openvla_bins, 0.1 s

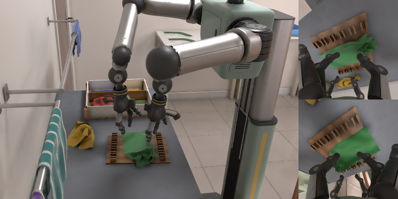R -99 116 1360, 12 91 39, 38 -40 83, 43, tips 0 -31 145, 23 102 129, 0 30 147, -23 102 129. L 12 143 1317, -16 86 48, -38 40 -83, 44, tips 0 32 145, 23 -101 131, 0 -30 147, -23 -103 129. Base. Camera 800, 3 -90 -44

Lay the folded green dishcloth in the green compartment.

126 131 124 126 116 120 88 128 128 128 128 128 128 128 128 128 128 128 128 126 127 132 129 115 123 88 128 128 128 128 128 128 128 128 128 128 128 128 128 128 128
